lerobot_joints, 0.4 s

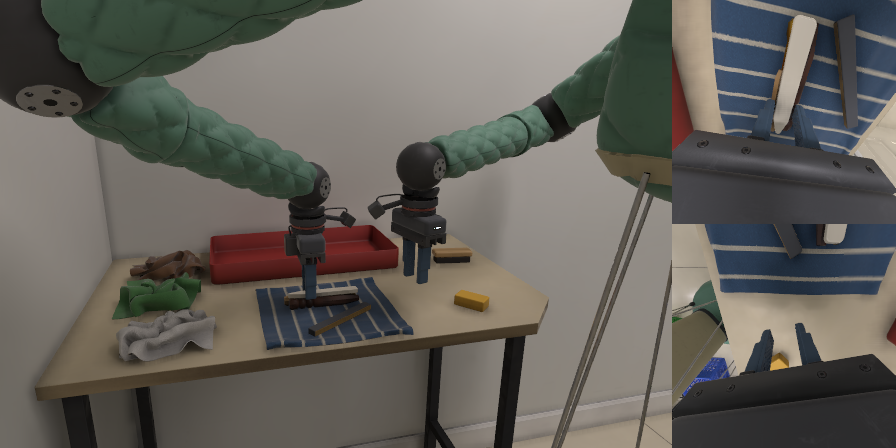R joints 58 28 -97 119 54 -85 17, 492 31 72, 0 0 -100, 97 -23 0, 32. L joints 68 45 -105 109 63 -67 -47, 633 184 36, 0 0 -100, -88 47 0, 27. Torso joints 865. Base. Camera -55 697 417, 73 -62 -28, -65 -76 0
{"right_j1.pos": 58.2, "right_j2.pos": 28.4, "right_j3.pos": -97.3, "right_j4.pos": 118.8, "right_j5.pos": 54.0, "right_j6.pos": -84.8, "right_j7.pos": 17.0, "right_grip.pos": 29, "left_j1.pos": 68.3, "left_j2.pos": 45.3, "left_j3.pos": -104.9, "left_j4.pos": 109.0, "left_j5.pos": 63.4, "left_j6.pos": -67.4, "left_j7.pos": -46.9, "left_grip.pos": 24, "t1.pos": 865.2, "forward.pos": 0.0, "left.pos": 0.0, "turn_left.pos": 0.0}

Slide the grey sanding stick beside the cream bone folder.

{"right_j1.pos": 58.2, "right_j2.pos": 28.4, "right_j3.pos": -97.3, "right_j4.pos": 118.8, "right_j5.pos": 54.0, "right_j6.pos": -84.8, "right_j7.pos": 17.0, "right_grip.pos": 29, "left_j1.pos": 69.0, "left_j2.pos": 45.9, "left_j3.pos": -104.4, "left_j4.pos": 110.1, "left_j5.pos": 64.1, "left_j6.pos": -68.4, "left_j7.pos": -46.8, "left_grip.pos": 24, "t1.pos": 865.2, "forward.pos": 0.0, "left.pos": 0.0, "turn_left.pos": 0.0}
